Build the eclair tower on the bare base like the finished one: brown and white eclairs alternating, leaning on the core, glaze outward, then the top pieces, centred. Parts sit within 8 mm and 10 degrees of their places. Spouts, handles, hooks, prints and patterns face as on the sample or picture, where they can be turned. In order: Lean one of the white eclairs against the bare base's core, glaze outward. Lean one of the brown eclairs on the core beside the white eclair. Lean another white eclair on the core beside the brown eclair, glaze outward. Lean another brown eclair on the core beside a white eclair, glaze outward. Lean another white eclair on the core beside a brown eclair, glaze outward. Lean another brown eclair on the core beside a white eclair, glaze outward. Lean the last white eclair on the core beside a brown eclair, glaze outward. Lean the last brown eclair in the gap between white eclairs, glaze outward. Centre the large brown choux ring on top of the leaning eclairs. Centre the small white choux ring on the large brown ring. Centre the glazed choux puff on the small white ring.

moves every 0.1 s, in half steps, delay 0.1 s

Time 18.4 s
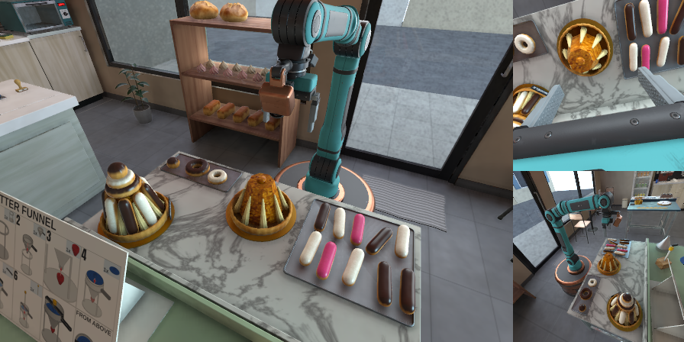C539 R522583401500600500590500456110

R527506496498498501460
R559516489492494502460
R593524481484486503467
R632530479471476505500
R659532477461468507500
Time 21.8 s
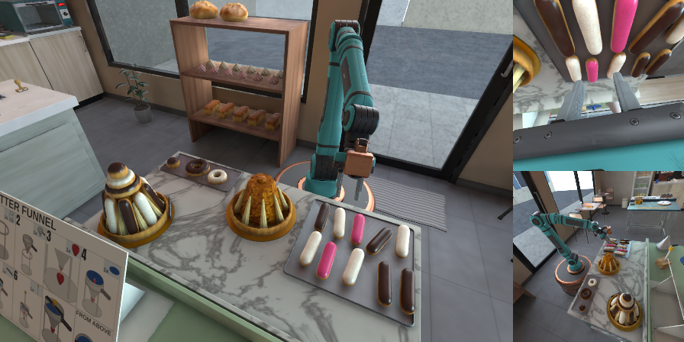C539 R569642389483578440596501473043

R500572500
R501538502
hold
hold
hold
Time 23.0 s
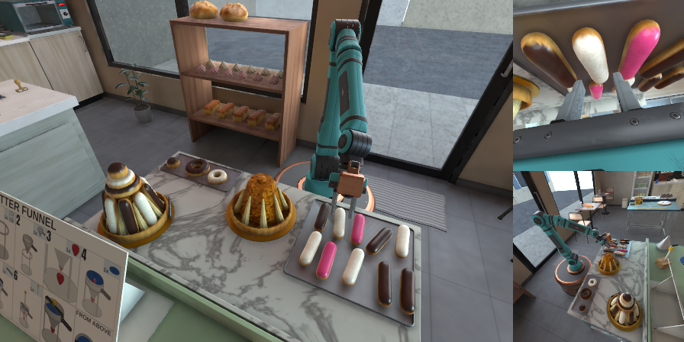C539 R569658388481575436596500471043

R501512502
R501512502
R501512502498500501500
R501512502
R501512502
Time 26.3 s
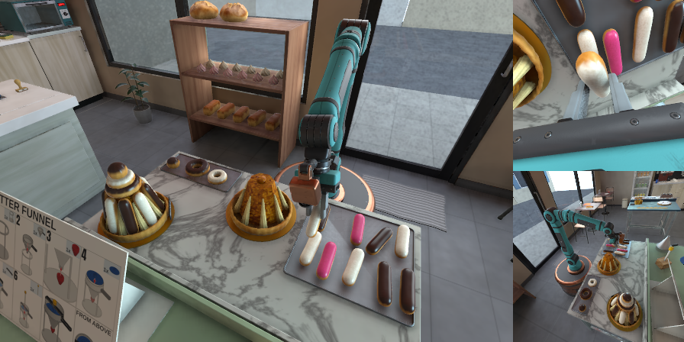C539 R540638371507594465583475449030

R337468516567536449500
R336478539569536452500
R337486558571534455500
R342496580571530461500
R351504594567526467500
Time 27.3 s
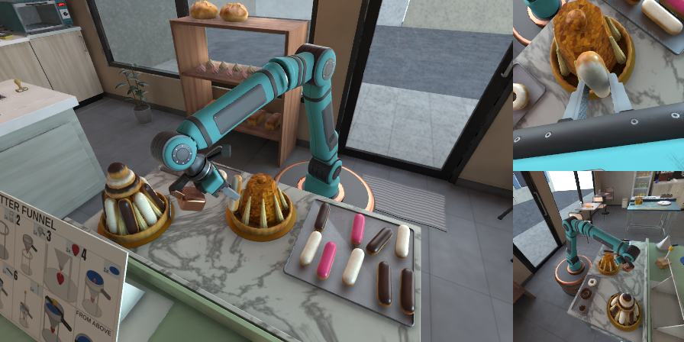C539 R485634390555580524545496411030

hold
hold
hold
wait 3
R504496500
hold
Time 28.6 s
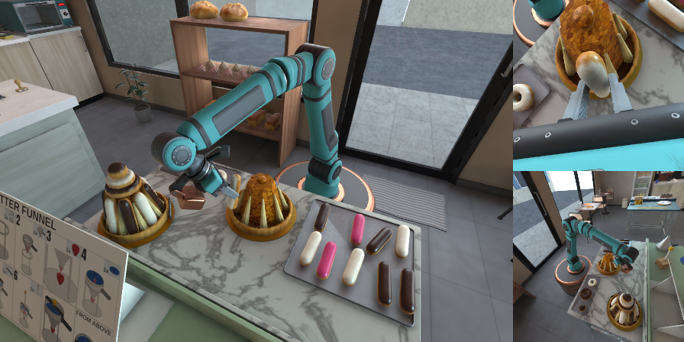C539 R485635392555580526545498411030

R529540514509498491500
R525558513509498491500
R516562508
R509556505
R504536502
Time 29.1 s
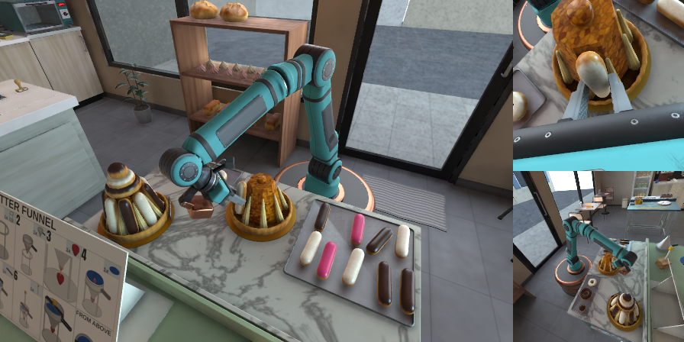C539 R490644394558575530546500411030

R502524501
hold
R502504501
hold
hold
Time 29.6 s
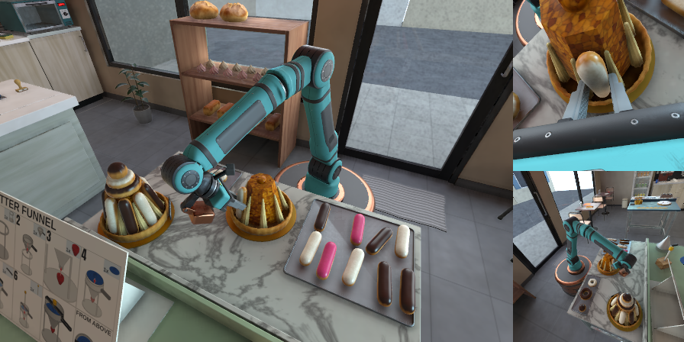C539 R490649395558575530546500411030

R502498501500500500512
hold
hold
hold
R503496499
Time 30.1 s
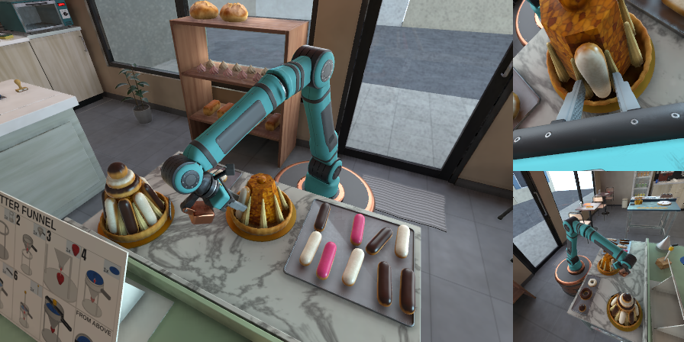C539 R490649395558575530546500411042

R499490497
R492482494
R477464488499500502500
R469448477
R483442459495500504500
R515444440490498506500
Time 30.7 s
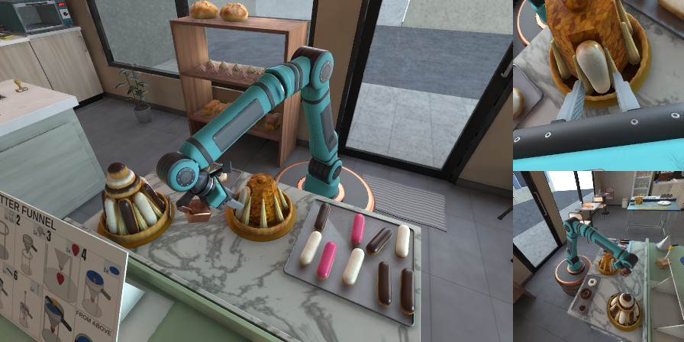C539 R487645393558576530546500411042

R562454419475492514500
R602462409458488523500
R631474416443482535500
R646486429433478545500
R652496454428474553500
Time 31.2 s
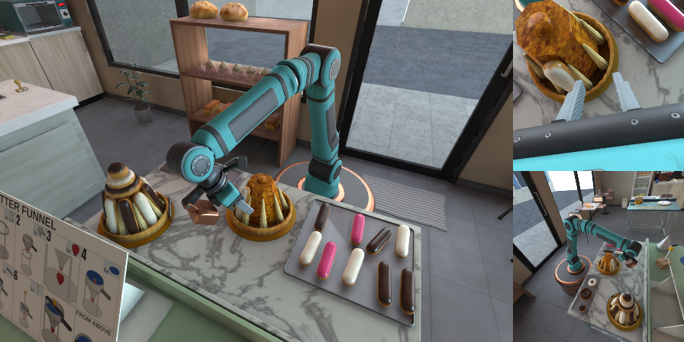C539 R497637378548586519551490415042

R652506474426474557500
R648514499428474559500
R643520520432474561500
R635528542437474562500
R625534557439474564500
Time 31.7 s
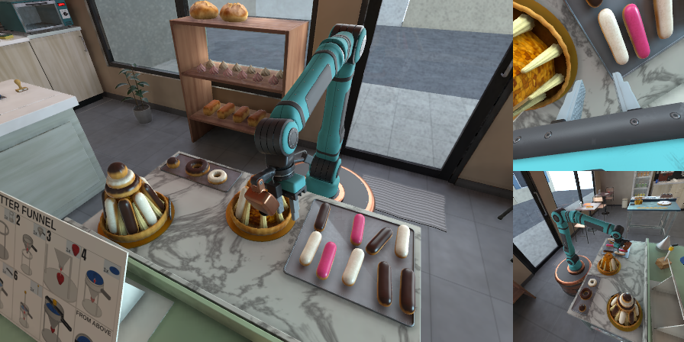C539 R526638372513597480572477435042

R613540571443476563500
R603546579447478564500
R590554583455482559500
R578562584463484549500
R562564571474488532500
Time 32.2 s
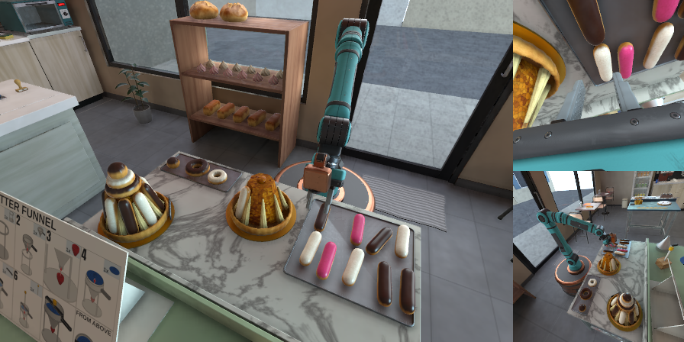C539 R548646385479582446588492454042

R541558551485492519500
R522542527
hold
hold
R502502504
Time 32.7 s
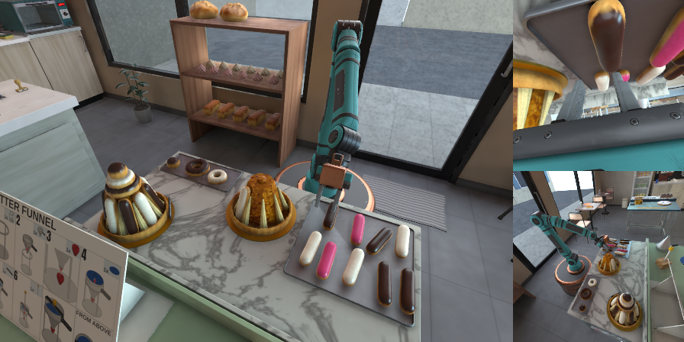C539 R556656395471570435591500459042

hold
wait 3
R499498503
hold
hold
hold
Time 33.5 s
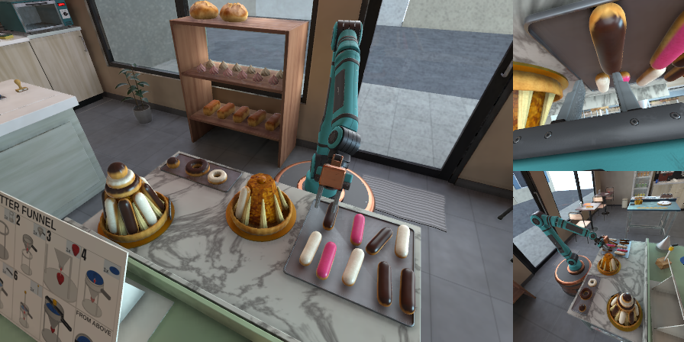C539 R556657395471571436591500459042

R527496507500502500503
R550494515
R553494516
hold
hold
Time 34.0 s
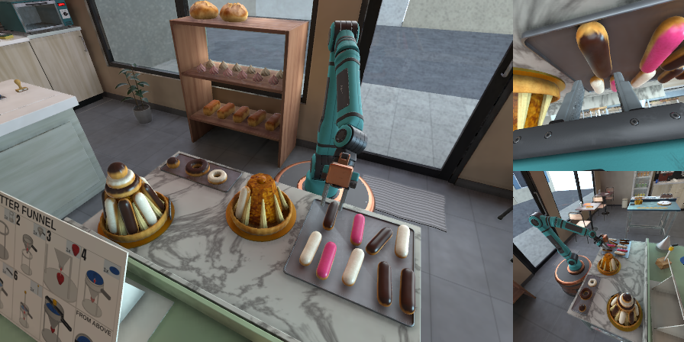C539 R562656397470571436591500458045

hold
R503498501
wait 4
R501502502
R503508501
R503512501
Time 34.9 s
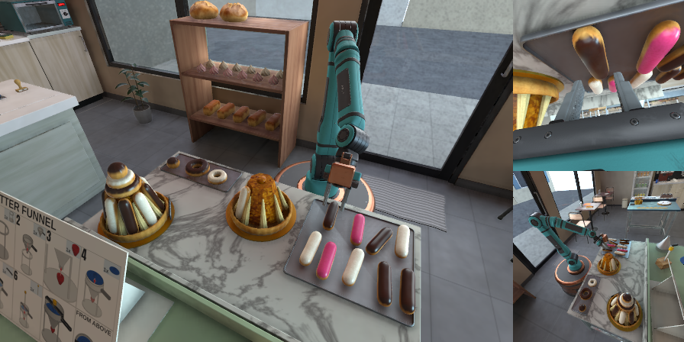C539 R563657397470571436591500458045

R502512499
R502512499
R503512501
R501512502
R501512502
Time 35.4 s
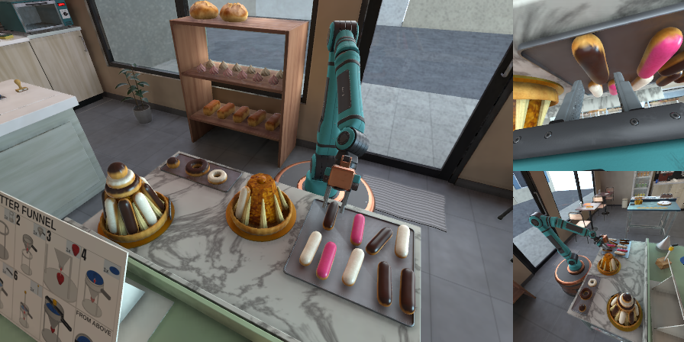C539 R564659396470571436591500458045

R501512502
R501512502
R501512502
R501512502
R501512502
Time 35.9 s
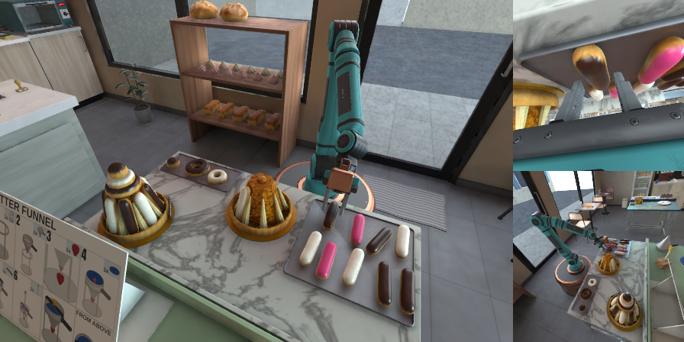C539 R564662396470571436591500458045

R501512502
hold
hold
hold
hold
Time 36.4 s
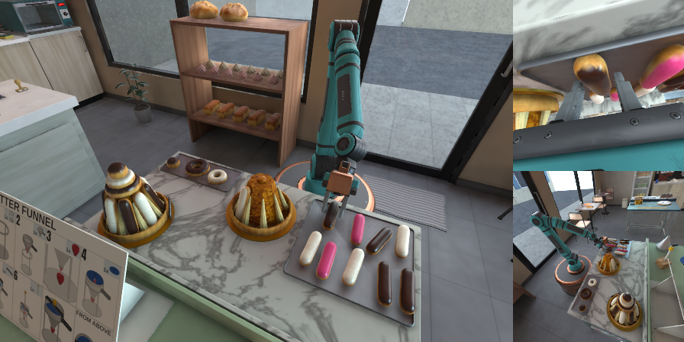C539 R564665396470571436591500458045

R501498502500500500484
hold
hold
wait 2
R501490502
R501480502
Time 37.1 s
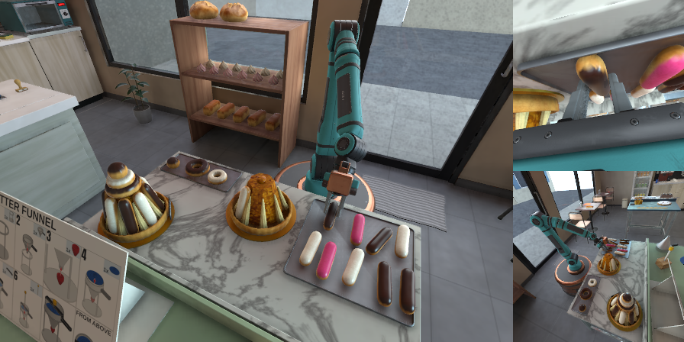C539 R564665396470571436591500458030

R500458500
R496434495
R477412480507498497500
R456400463519498493500
R433404445542498487500
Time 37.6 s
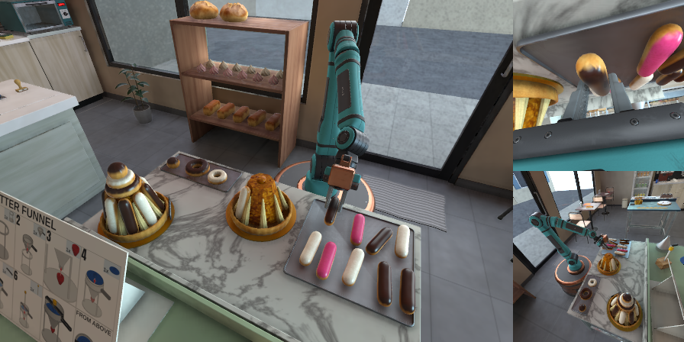C539 R563656396471571436591500458030

R417414439562496481500
R405430440576496474500
R395440446583494469500
R387452455584494468500
R380458464584494469500
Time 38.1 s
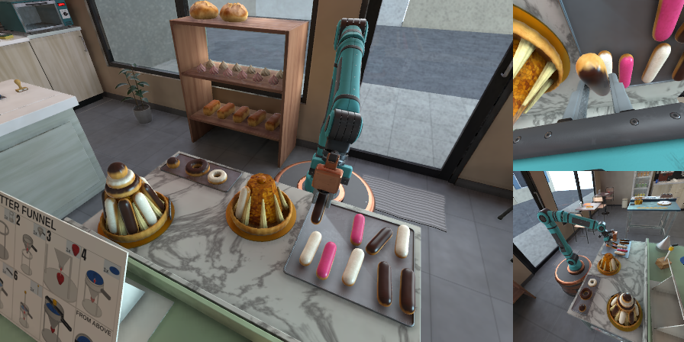C539 R547640385482593468592504461030

R375468473582494469500
R369474482583494470500
R362482491583494469500
R360488499582494469500
R365496508569496474500
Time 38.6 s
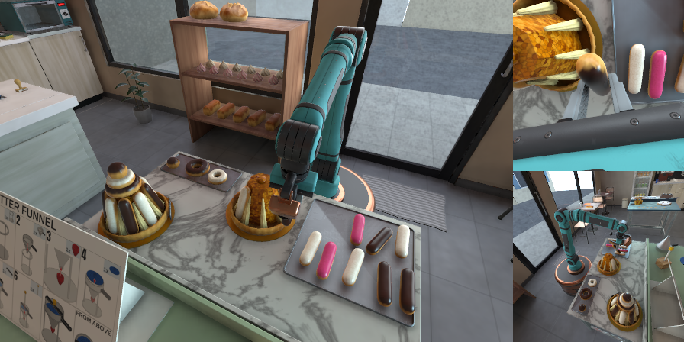C539 R523634379504597522595503468030

R378502512555498480500
R404506515534500489500
R433506515519500494500
R463504509
R483502505
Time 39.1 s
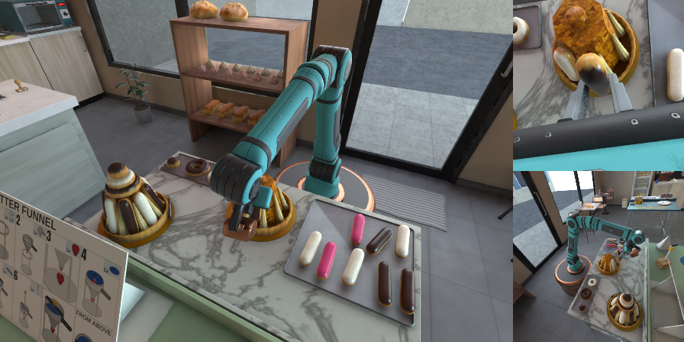C539 R500634380517583554595500470030

hold
hold
hold
hold
R504498507
R506500513502500499500
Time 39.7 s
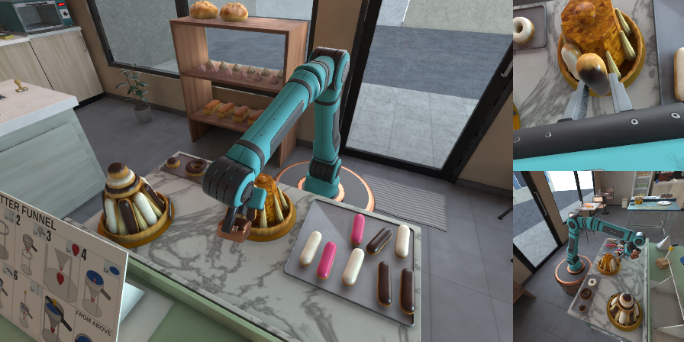C539 R498635381517582555595500470030

R509508522504500499500
R511520528506500498500
R510542526508500498500
R509558522508500498500
R506564513
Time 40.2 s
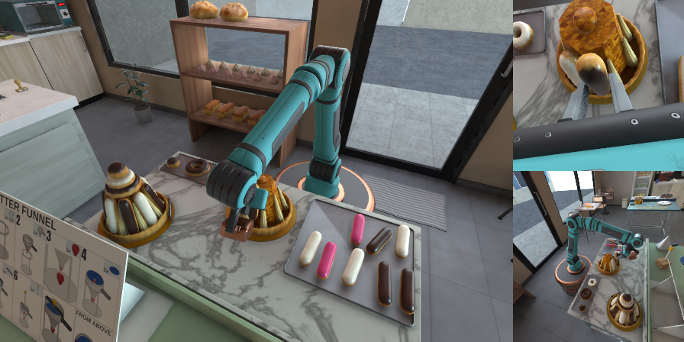C539 R500639385518580558595500470030

R502554508
R501536504
R501522502
R503512501
hold
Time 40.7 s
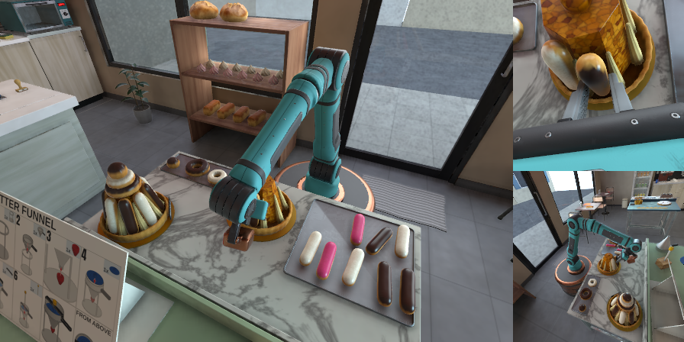C539 R500648386518579559595500470030

hold
hold
hold
R501498502500500500512
hold
hold
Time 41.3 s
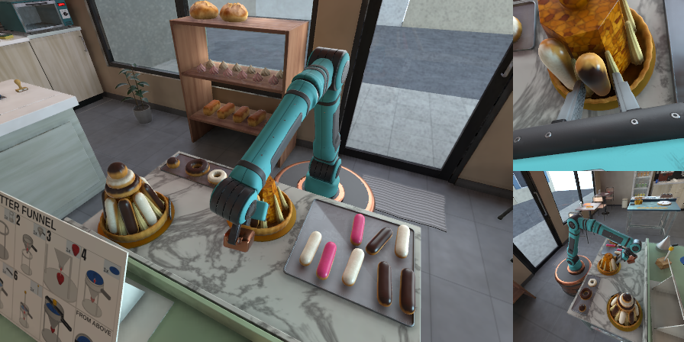C539 R500649386518579559595500470042

hold
R499494498
R500488494
R497474484
R492454469
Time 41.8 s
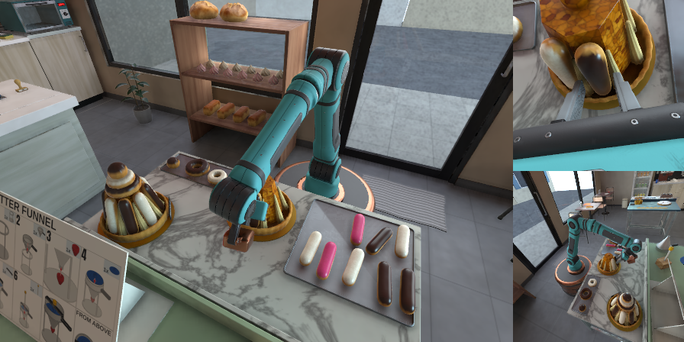C539 R500648385518579559595500470042

R496446461498500501500
R509452462496500501500
R540472467483502507500
R575494472462506520500
R602510472441508531500
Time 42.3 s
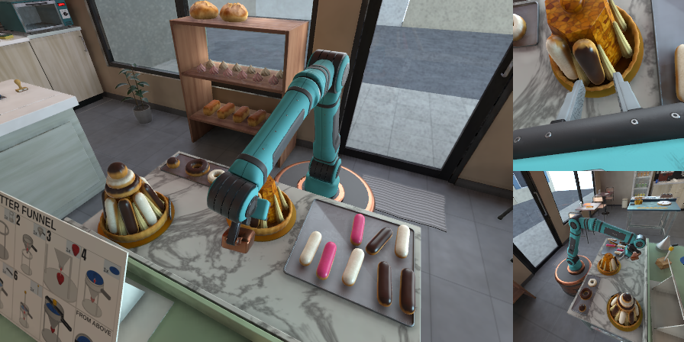C539 R502641378517581556595501470042

R615520474424512537500
R617524471416512539500
R614526468412514538500
R613526465409514537500
R610528461407514536500
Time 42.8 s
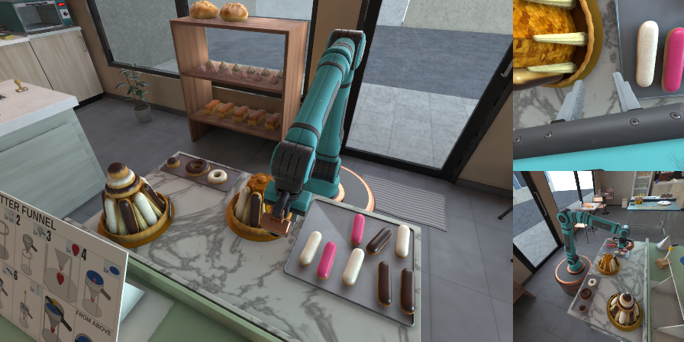C539 R523645372496600509592507461042

R602536464413512532500
R586546468425510525500
R563552475444506517500
R539548484464504510500
R519536494
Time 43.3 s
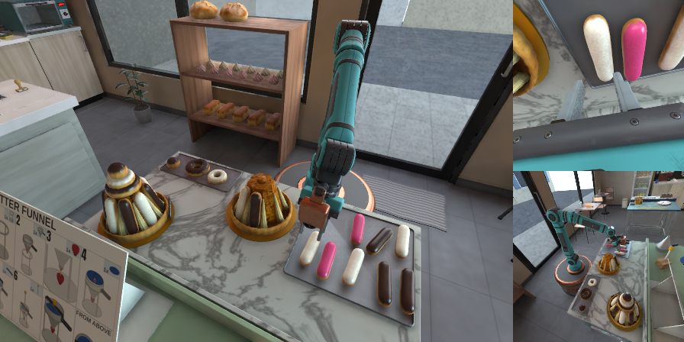C539 R540653365477589461587502452042

hold
hold
R501500502
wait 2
R500500500
R498504501
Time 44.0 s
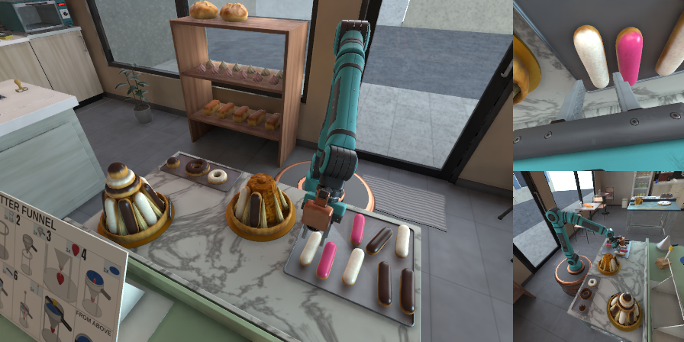C539 R542657365476587457587500451042

R498510501
R498512501
R498512501
R498512501
R498512501
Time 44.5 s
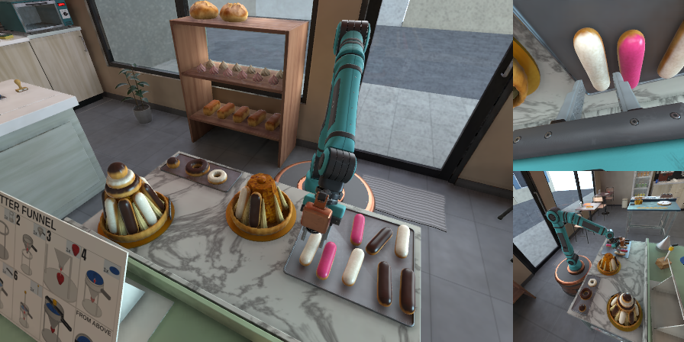C539 R542659365476587457587500451042

R501512502
R501512502
R501512502
R500512500498500501500
R500512500
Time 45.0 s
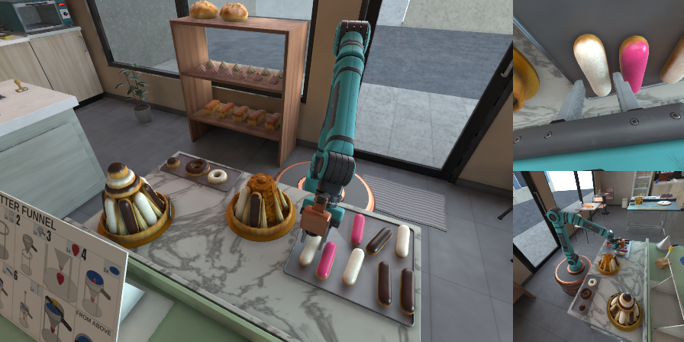C539 R542662365476587457587500451042

R501512502
R499512503
R499510503
hold
hold
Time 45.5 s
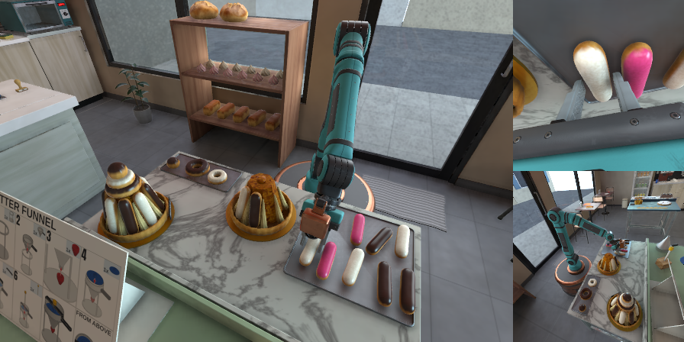C539 R541665364475586456587500451042

hold
R501498502
hold
R501498502500500500487
hold
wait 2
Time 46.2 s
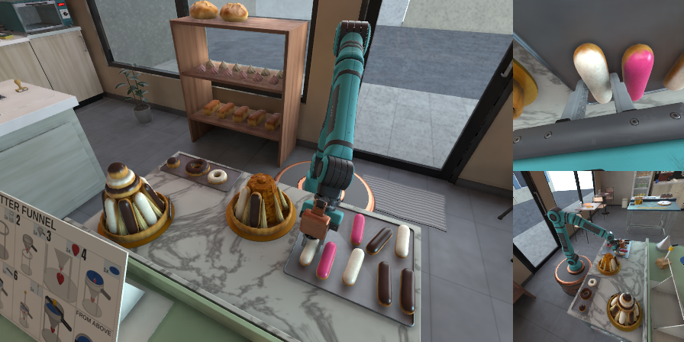C539 R541665364475586456587500451032

hold
R501488502
R501476502
R499444503503498501500
R494418506511496503500
R487410514535484510500
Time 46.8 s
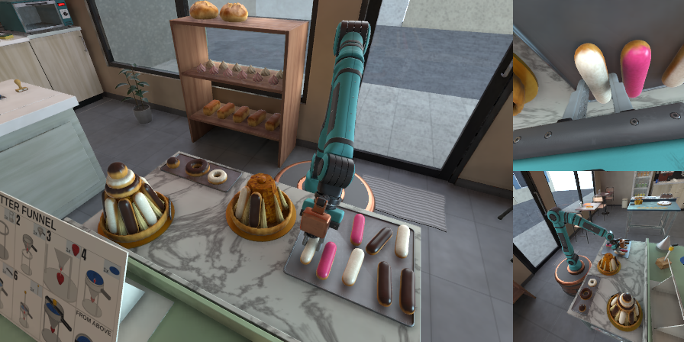C539 R542663364475587456587500451031

R478416521560472517500
R470434529581460521500
R463448533592456521500
R455456539596454516500
R452462541597454511500
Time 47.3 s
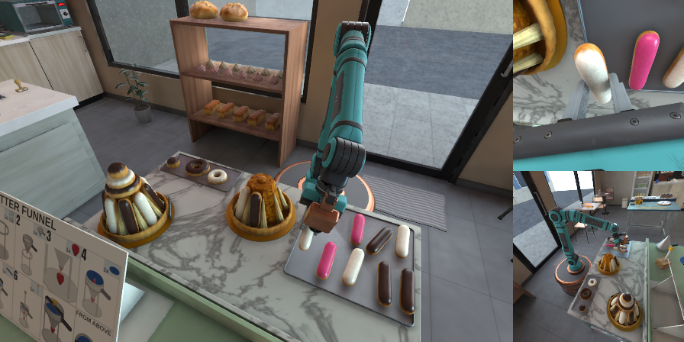C539 R537648368471595486593524473031

R447464543598454503500
R445468543600456497500
R445468541600458490500
R444470539599462487500
R446468537590468484500
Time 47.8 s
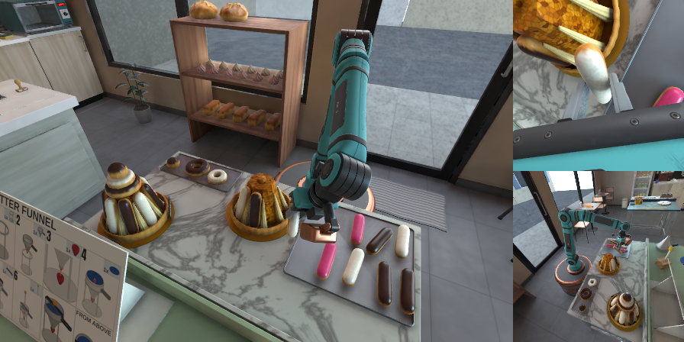C539 R527641376465586537593529522031

R449470534579474484500
R455472527559484487500
R464478521539490492500
R476484513
hold
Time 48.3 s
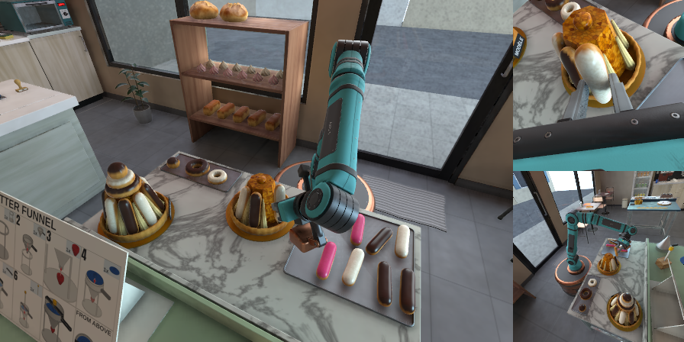C539 R518636382463563568589502546031

hold
hold
hold
R498498508
R494502515
R490510524
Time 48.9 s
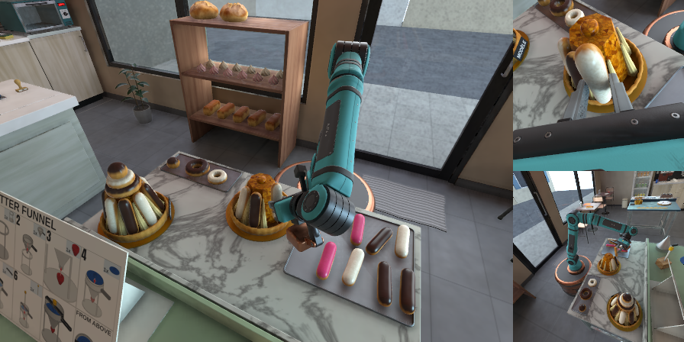C539 R516635383463561570589500547031

R485522528
R487542525502500501500
R490560519
R495564513
R498556508500498500500
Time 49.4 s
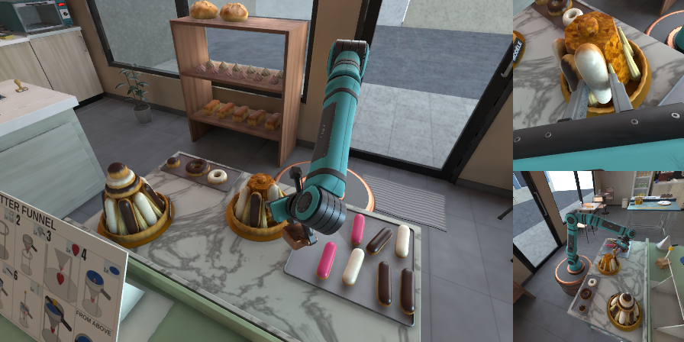C539 R514641387463560571589500546031

R500538504
R501524503
hold
hold
hold
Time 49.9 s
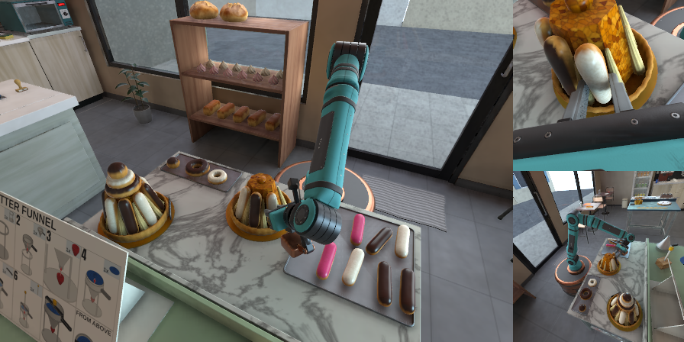C539 R513649388462560571588500547031

hold
R499498502500500500511
hold
hold
hold
R503496499
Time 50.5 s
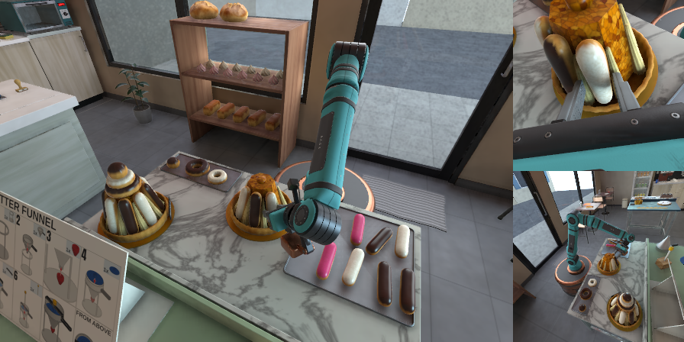C539 R513649388462560571588500547042

R506490494
R513478480
R522464462
R545454449495502502500
R573454448486506506500
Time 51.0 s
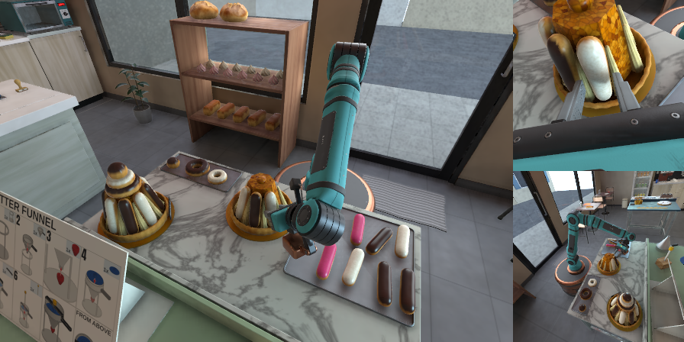C539 R515647385462560570588500547042

R600462456467514514500
R619474467447522524500
R626486476429532529500
R627494482418538530500
R626500486414544528500
